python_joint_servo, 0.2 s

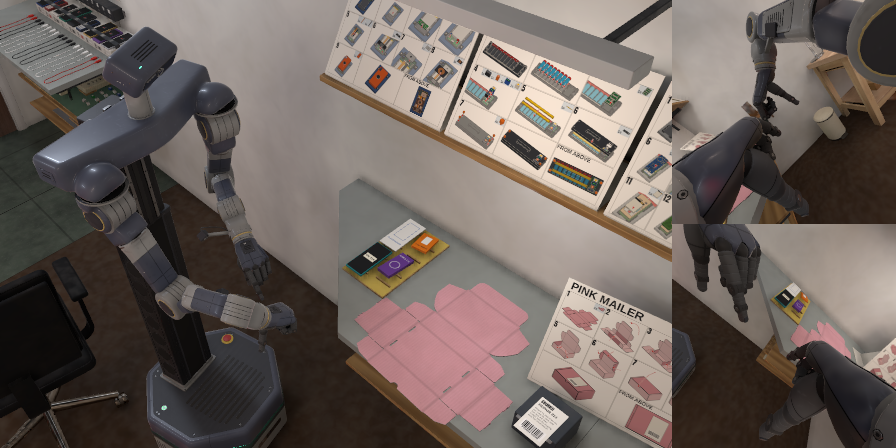R joints -3 33 11 82 33 -108 -74, 494 -122 141, 0 0 -100, 17 99 0, 72, tips 15 -12 123, 15 106 124, 6 44 74, -10 40 67, -21 39 60. L joints -24 -18 -18 123 -16 -47 11, 347 -29 143, 33 -21 -92, -78 49 -39, 72, tips 15 12 123, 15 -105 124, 6 -43 74, -10 -40 66, -21 -39 60. Torso joints 696. Base. Camera 1269 -933 1545, -42 60 -68, 84 54 -5
right.servo_j([-0.056, 0.579, 0.185, 1.434, 0.576, -1.893, -1.283])
right.gripper.move(0.072)
right.move_thumb(0.015, -0.012, 0.123)
right.move_index(0.015, 0.106, 0.124)
right.move_middle(0.006, 0.044, 0.074)
right.move_ring(-0.010, 0.040, 0.067)
right.move_little(-0.021, 0.039, 0.060)
left.servo_j([-0.427, -0.318, -0.322, 2.153, -0.275, -0.814, 0.196])
left.gripper.move(0.072)
left.move_thumb(0.015, 0.012, 0.123)
left.move_index(0.015, -0.105, 0.124)
left.move_middle(0.006, -0.043, 0.074)
left.move_ring(-0.010, -0.040, 0.066)
left.move_little(-0.021, -0.039, 0.060)
torso.move(0.696)
base.move(0.000, 0.000, 0.000)

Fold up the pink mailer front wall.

right.servo_j([-0.053, 0.582, 0.185, 1.429, 0.575, -1.892, -1.286])
right.move_middle(0.006, 0.043, 0.075)
left.servo_j([-0.426, -0.313, -0.322, 2.150, -0.274, -0.816, 0.196])
left.move_index(0.015, -0.106, 0.124)
left.move_middle(0.006, -0.044, 0.075)
base.move(0.010, -0.020, 0.036)
